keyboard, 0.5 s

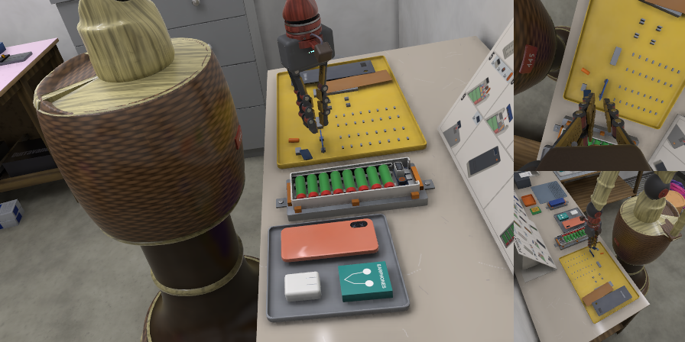R 30 470 805, 1 100 -1, 94 0 34, 17. Camera 1314, -11 58 81, 98 19 0

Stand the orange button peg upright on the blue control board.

> a35 f14 w39 q47
